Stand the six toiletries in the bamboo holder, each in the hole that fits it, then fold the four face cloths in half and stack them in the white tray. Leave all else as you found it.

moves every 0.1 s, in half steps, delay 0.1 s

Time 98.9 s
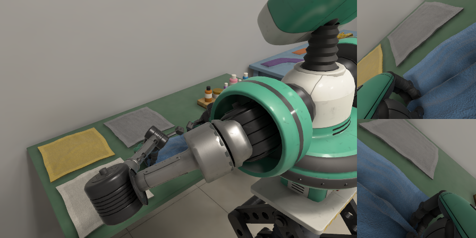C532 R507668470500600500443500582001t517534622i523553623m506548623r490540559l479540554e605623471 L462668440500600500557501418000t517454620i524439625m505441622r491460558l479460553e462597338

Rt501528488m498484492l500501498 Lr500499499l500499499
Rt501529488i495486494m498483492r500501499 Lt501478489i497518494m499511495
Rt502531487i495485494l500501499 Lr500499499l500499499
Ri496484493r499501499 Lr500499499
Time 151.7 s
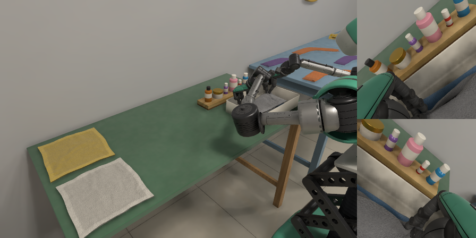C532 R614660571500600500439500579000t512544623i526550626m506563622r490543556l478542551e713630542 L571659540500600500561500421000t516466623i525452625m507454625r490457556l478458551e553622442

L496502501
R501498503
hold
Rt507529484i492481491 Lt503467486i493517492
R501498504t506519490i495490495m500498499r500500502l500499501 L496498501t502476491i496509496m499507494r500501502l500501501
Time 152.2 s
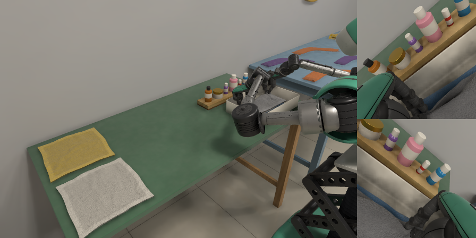C532 R614660572500600500439500579000t512544623i526550626m506563622r490543556l478542551e713630542 L570660541500600500561500421000t516466623i525452625m507454625r490457556l478458551e553622442

Rt504498499i498506500m501502502r500499504l500499503 L493498502t500495498i500493500m500490499r500501504l500501503
R498498506t503482502i499515500m501505503r500499506l501497506 L492498504t499508500i501482501m500481500r500503507l501503506
Rt504478503i499518500m501505503r500499504l501498507 Lt498511501i500481500m499479500r500502508l501502507
R499498504t503479502i499516498 L497498503t498513502i499482499m498483501
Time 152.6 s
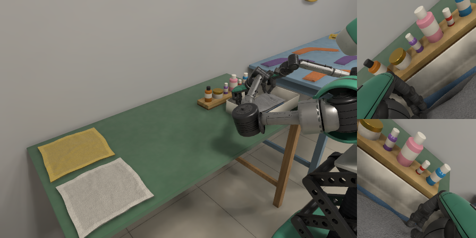C532 R614660572500600500439500580006t513541622i524557626m506566624r490542560l478540554e712630542 L569660541500600500561500421005t517465623i525446626m508445625r490459560l478460554e553622442

R499498502t501492500i499507499m500502500r500500502 L497498503t499506501i499492499m499491500
R497496501t500499500i500501500l500500502 L497496503t500501500i499498500m499495500l500500501
R497494501r500500502l500500501 L497494503m499497500l500500501
R499494502r500500502 L499494502
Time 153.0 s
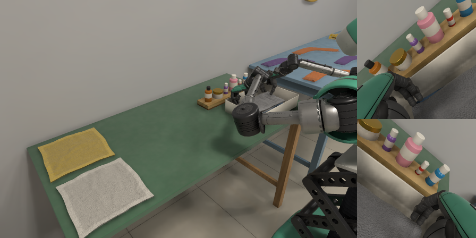C532 R613660573500600500439500579033t516522624i523571625m507569625r490541563l479539559e712630542 L569660542500600500561500421031t515477625i524429625m506431625r490460566l479461559e553621442

R500492500 L500492500
R500492500r500499501 L500492500
R500492500r500499501 L500492500m501502500
hold
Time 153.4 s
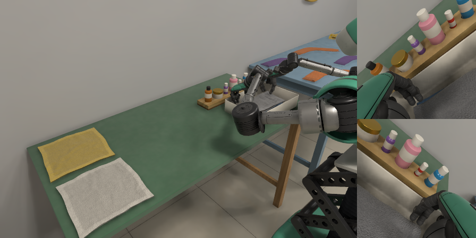C532 R613659573500600500439500579030t515524625i524569626m506570625r490541565l478539560e711630543 L569658542500600500561500421031t515476624i523430625m505428625r490460566l479461560e553621443

hold
hold
R503486499 L503486499
R504470495 L503470497
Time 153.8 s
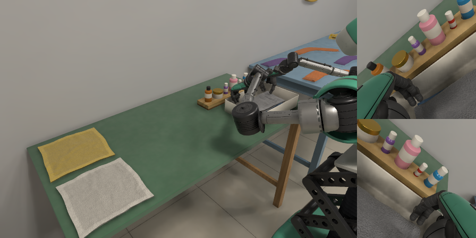C532 R613658573500600500439500579030t515524625i524569626m506570625r490540566l478539560e711630543 L569658542500600500561500421030t515476624i523430625m506430625r490460566l479461560e553621443

R504452493 L506454494
R507444490e498478512 L507444490
R510440487e500474513 L510440487
R512440483 L511440485
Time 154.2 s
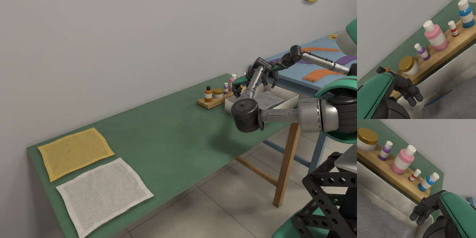C532 R614648572500600500439500580030t515524625i524569626m506570625r490540566l478539560e711627544 L570648541500600500561500421030t515476624i523430625m506430625r490460566l479461560e552618443

R512440481 L512440483
R514440481 L512440481
R514440481 L514440481e494470505
R514440483 L514442483
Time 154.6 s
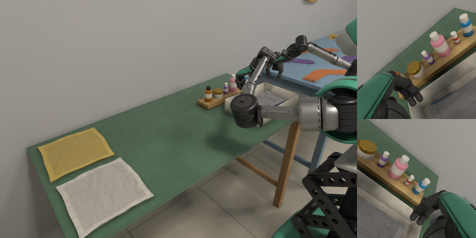C532 R617635568500600500439500580030t515524625i524569626m506570625r490540566l478539560e711622546 L573635537500600500561500421030t515476624i523430625m506430625r490460566l479461560e551614444

R511450485 L511450485
R510458487 L510458487
R507468490 L507468490
R505478491 L506476494
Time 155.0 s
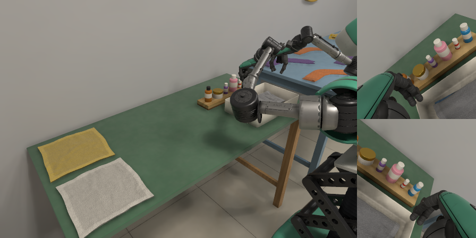C532 R619626565500600500439500580030t515524625i524569626m506570625r490540566l478539560e710619547 L575626534500600500561500421030t515476624i523430625m506430625r490460566l479461560e551609445

R501488496 L503488497
hold
hold
hold
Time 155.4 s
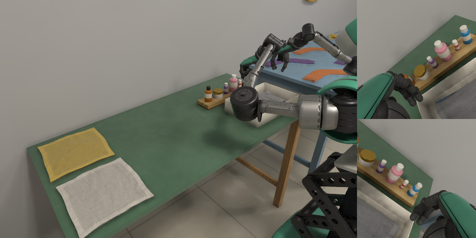C532 R620623564500600500439500579030t515524625i524569626m506570625r490540566l478539560e709618548 L576623533500600500561500421030t515476624i523430625m506430625r490460566l479461560e551607445

B500502500
B500506500
B501512500
B501519500
R497498497 L497500497500500500500 B502526500
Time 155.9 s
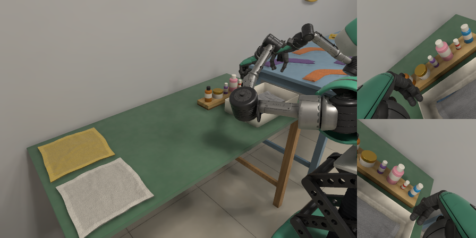C532 R619623563500600500439500579030t515524625i524569626m506570625r490540566l478539560e707618546 L574623532500600500561500421030t515476624i523430625m506430625r490460566l479461560e549607444

B502532500
B502537500
B502543500
B503548499
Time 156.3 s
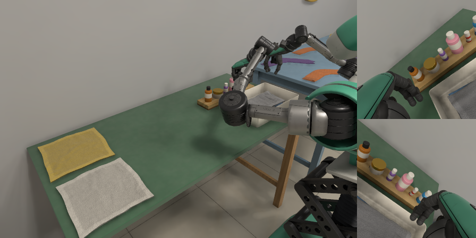C532 R608623556500600500439500579030t515524625i524569626m506570625r490540566l478539560e696618539 L563623525500600500561500421030t515476624i523430625m506430625r490460566l479461560e538607436

B504553499
B504558500
B503562500
B503565500
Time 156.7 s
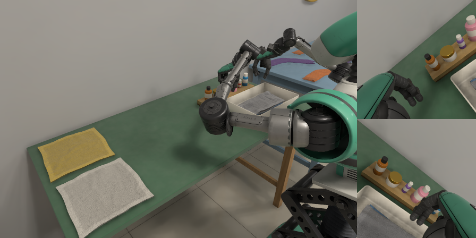C532 R592623545500600500439500580030t515524625i524569626m506570625r490540566l478539560e678618526 L548623514500600500561500420030t515476624i523430625m506430625r490460566l479461560e520607424

B504567499
B505570499
B505572500
B504574500
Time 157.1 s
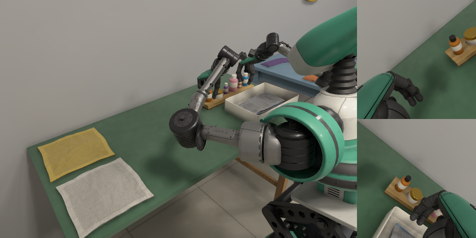C532 R566623527500600500440500580030t515524625i524569626m506570625r490540566l478539560e655618510 L522623496500600500560500420030t515476624i523430625m506430625r490460566l479461560e496607408

B504574500
B504574499
B504573500
B504572499
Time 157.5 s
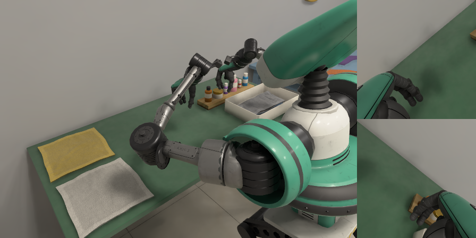C532 R540623508500600500440500580030t515524625i524569626m506570625r490540566l478539560e629618492 L496623478500600500560500420030t515476624i523430625m506430625r490460566l479461560e470607390

B505571500
L500498500 B505569500
B504566500
B503562499
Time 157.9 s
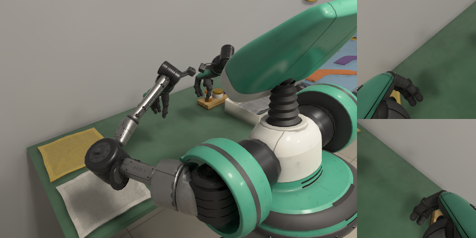C532 R518623493500600500440500580030t515524625i524569626m506570625r490540566l478539560e604618475 L474623463500600500560500420030t515476624i523430625m506430625r490460566l479461560e445607373

B503558499
B503553500
B503549500
B503544500
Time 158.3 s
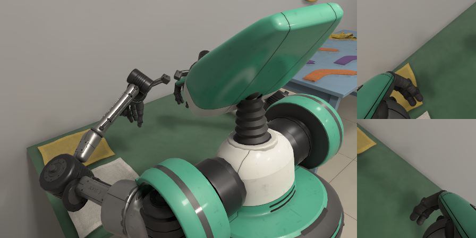C532 R497623478500600500440500580030t515524625i524569626m506570625r490540566l478539560e584618460 L452623448500600500560500420030t515476624i523430625m506430625r490460566l479461560e425607359

B503538500
B502532500
B501526500
B501520500
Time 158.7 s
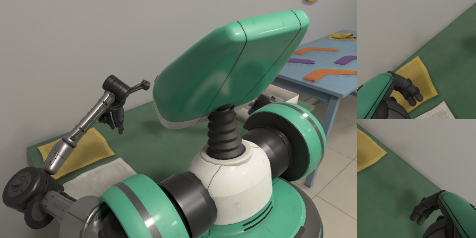C532 R480623467500600500440500580030t515524625i524569626m506570625r490540566l478539560e570618451 L436623437500600500560500420030t515476624i523430625m506430625r490460566l479461560e411607349

B501514500
B500507500
hold
hold
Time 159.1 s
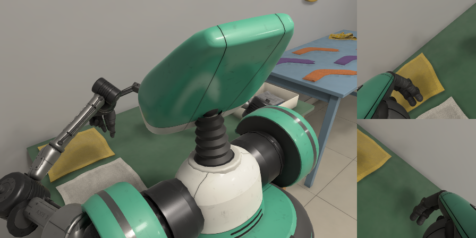C532 R475623464500600500440500580030t515524625i524569626m506570625r490540566l478539560e564618447 L431623433500600500560500420030t515476624i523430625m506430625r490460566l479461560e405607345

hold
hold
hold
hold
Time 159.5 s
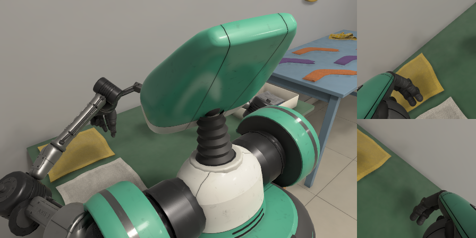C532 R476623464500600500440500580030t515524625i524569626m506570625r490540566l478539560e565618447 L431623433500600500560500420030t515476624i523430625m506430625r490460566l479461560e406607345

hold
R501500498 L501500498t500501500i500499500m500499500
R494504492t500494500i500506500m500506500 L494504492t500507500i500494500m500494500
R486510483t500489500i500512500m500511500 L489510482t500512500i500488500m500488500
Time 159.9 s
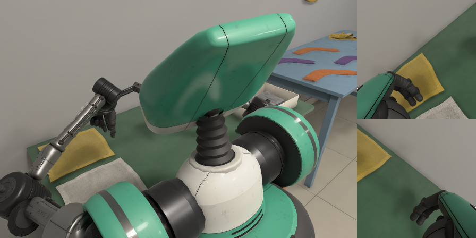C532 R476623464500600500440500580030t515524625i524569626m506570625r490540566l478539560e565618447 L431623433500600500560500420030t515476624i523430625m506430625r490460566l479461560e406607345

R479514473t500489500m500511500 L480516471i500490500m500490500
R474520463 L472520462
R464526453 L467526452
R458532445 L461530444
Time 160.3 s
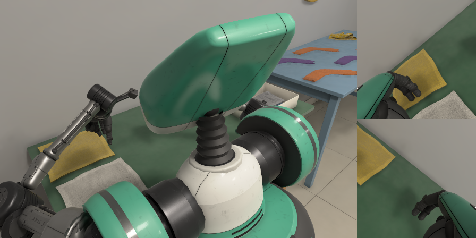C532 R473626460500600500440500580051t515514625i524580626m507580625r490540566l478539560e561620447 L428625429500600500560500420052t515486624i524420626m506419625r490460566l479461560e403610339

R457534443500498500500 L458532441
R457534443 L458532441
R457534443 L460534439
R458534441 L460534441500498500500e489500415
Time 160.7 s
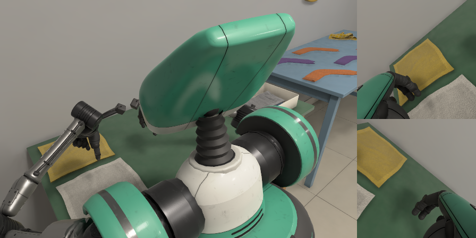C532 R464632448500600500439500579054t515512625i524581626m507582625r490540566l478539560e553624446 L420632417500600500560500420054t515488624i524419625m506419625r490460566l479461560e398614323

R457534443 L460534441
R457534443 L458534441
R457536443e454512486 L460534441
R460536446500498500500 L461536444
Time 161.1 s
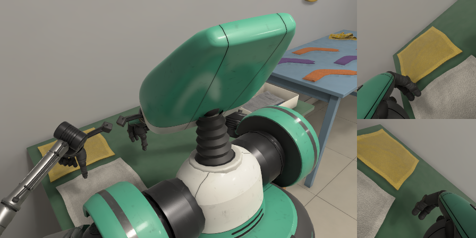C532 R455640436500600500439500579054t515512625i524581626m507582625r490540566l478539560e542628443 L411639404499600500561501421054t515488624i524419625m506419625r490460566l479461560e397613305

R465540458 L466540454
R472544468 L475542465
R483542480 L485542481
R491538489 L490538491
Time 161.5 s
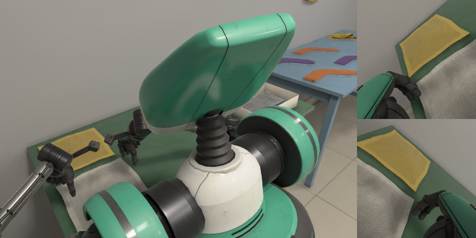C532 R447648426500600500439500579054t515512625i524581626m507582625r490540566l478539560e535631439 L403648393499600500561501421054t515488624i524419625m506419625r490460566l479461560e399611290

R495530494 L495530496
R497520497 L497522497
R498510499 L499512497
hold
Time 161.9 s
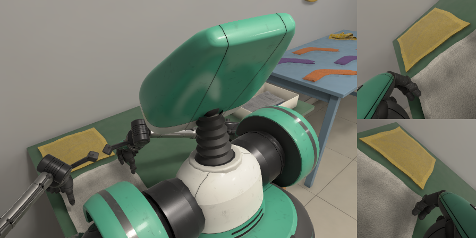C532 R445656423500600500438500579054t515512625i524581626m507582625r490540566l478539560e535634438 L401656391499600500561501421054t515488624i524419625m506419625r490460566l479461560e400612287

R500500500
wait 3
R503504499 L502504501
R503508499 L502510501
R503514499 L502516501499498497500
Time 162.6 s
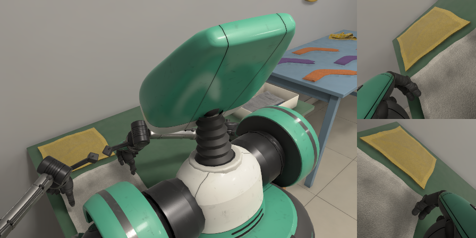C532 R445657423500600500438500579054t515512625i524581626m507582625r490540566l478539560e535634437 L401656391499600500561501421054t515488624i524419625m506419625r490460566l479461560e400612287

R502518501 L504520501
R504522501 L504522501
R504522499 L504522501
R504522499 L504522501
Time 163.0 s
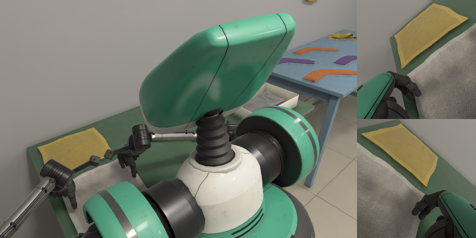C532 R445660423500600500438500579054t515512625i524581626m507582625r490540566l478539560e537636437 L402660391501600500562499421054t515488624i524419625m506419625r490460566l479461560e400613288

R504522499 L504522499
R502520501 L503520499
R500516500e504500501 L502516501
R500514500498502499500 L502514501
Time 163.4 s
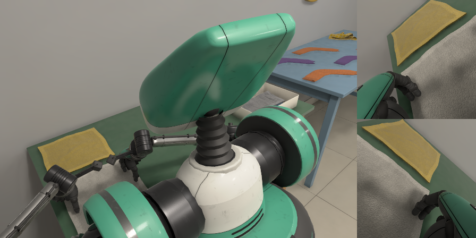C532 R446665423500600500438500579054t515512625i524581626m507582625r490540566l478539560e539637436 L403665392500600500562499421054t515488624i524419625m506419625r490460566l479461560e400615288

R503512499 L500512500
R501508498500500500500 L500508500
R500504500 L500506500
hold
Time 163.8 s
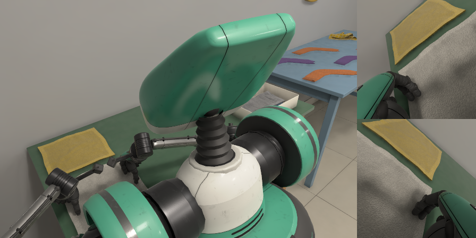C532 R446668423500600500439500579054t515512625i524582626m507582625r490540566l478539560e539638436 L403668392500600500562500421054t515488624i524419625m506419625r490460566l479461560e401616288

R500502500
R500502500m500499500 Lm500499501
hold
Rt500503500i500497500m500497500 Lt500496500i500502500m500502501
Rt500505500i500495500m500495500 Lt500494500i500505500m500505500
R500504500
Rt500505500i500495500m500495500 Li500505500m500505500
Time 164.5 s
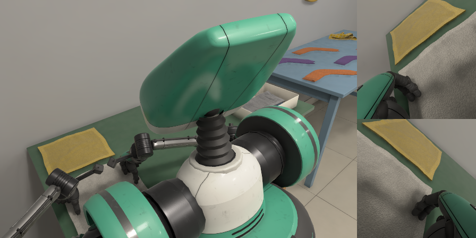C532 R446668423500600500439500579052t515513625i524580626m507580625r490540566l478539560e539638436 L403668392500600500562500421051t515487624i524420625m506420625r490460566l479461560e401616288

Ri500495500m500495500 Lt500495500i500505500m500505500
Rt500505500i500494500 Li500505500m500505500
Ri500494500m500495500 Lt500495500i500506500m500506500
Rt500505500i500494500m500495500 Lt500495500i500506500m500501500
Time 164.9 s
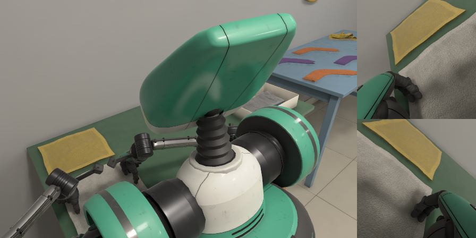C532 R446668423500600500439500579047t515514625i524576626m507576625r490540566l478539560e539638436 L403668392500600500562500421044t515483625i524425626m507422626r490460566l479461560e401616288

Rt500505500i500493500m500495500 Li500506500
Rt500506500i500493500m500494500 Lt500495499i500507499m500500499
Ri500492499m500494499 Lt500494499i500507499
Rt500506499i500492499m500494499 Lt500495500i500507500
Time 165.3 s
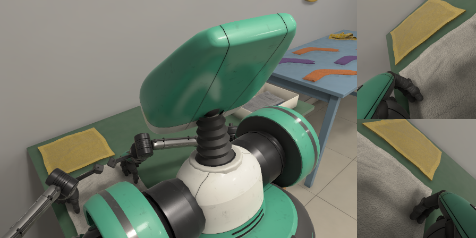C532 R446668423500600500439500579040t515516625i524570626m507572626r490540566l478539560e539638436 L403668392500600500562500421038t515480624i524431626m507422625r490460566l479461560e401616288

Rt500507499i500492499m500494499 Lt500496500i500505500
Rt500502499m500495500 Lt500496500i500506500
Ri499494500m499495500 Lt500495500i500508499
Rt500501500i499493500m499495500 Lt500495500i499509499
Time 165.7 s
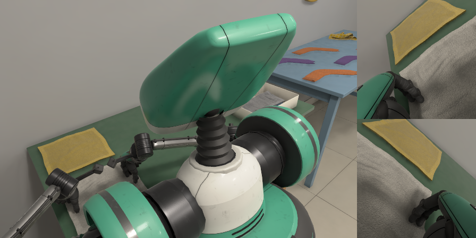C532 R446668423500600500439500579033t515518624i524564626m507567625r490540566l478539560e539638436 L403668392500600500562500421034t515477625i524434626m507422625r490460566l479461560e401616288

Ri499493499m500495500 Lt500494500i499503499
Ri500495499m500494500 Lt500493499m500499500
Ri500497499m500494500 Lt500493499
Rm500494500 Lt500493499
